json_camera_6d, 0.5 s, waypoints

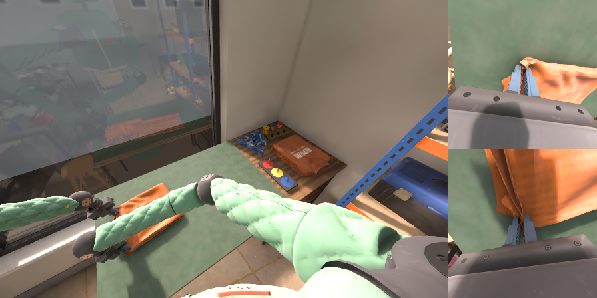R -461 476 744, 19 59 79, 75 -61 27, 9. L -602 354 873, 23 57 79, 74 -63 24, 8. Base. Head -12 43. Camera 879, 1 -73 -69
{"right": {"position": [-0.461, 0.476, 0.744], "rotation": [-0.636, -0.535, 0.556, 0.747, -0.607, 0.271], "gripper": 0.009}, "left": {"position": [-0.602, 0.354, 0.873], "rotation": [-0.629, -0.533, 0.566, 0.743, -0.625, 0.238], "gripper": 0.008}, "base": [0.000, 0.000, 0.000], "head": [-0.203, 0.751]}

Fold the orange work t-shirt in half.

{"right": {"position": [-0.460, 0.478, 0.746], "rotation": [-0.633, -0.535, 0.560, 0.749, -0.605, 0.268], "gripper": 0.015}, "left": {"position": [-0.601, 0.354, 0.874], "rotation": [-0.630, -0.537, 0.560, 0.744, -0.623, 0.239], "gripper": 0.008}, "base": [0.000, 0.000, 0.000], "head": [-0.205, 0.751]}
